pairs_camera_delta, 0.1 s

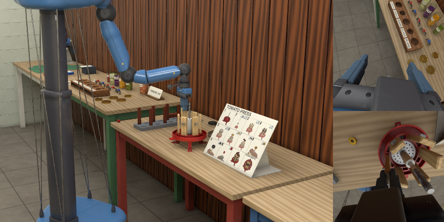R 102 -16 2912, 0 97 24, 48 21 -85, 11. L -717 -416 3572, -4 56 83, 100 -2 6, 94. Base. Camera 1673, 0 -97 -25

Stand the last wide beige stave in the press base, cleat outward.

R: position x=+0 y=+1 z=+1 rotation rx=+0.0 ry=-0.2 rz=-0.1 grip=-11 | L: position x=+0 y=+0 z=+0 | base forward=+0 left=+0 turn_left=+0.0
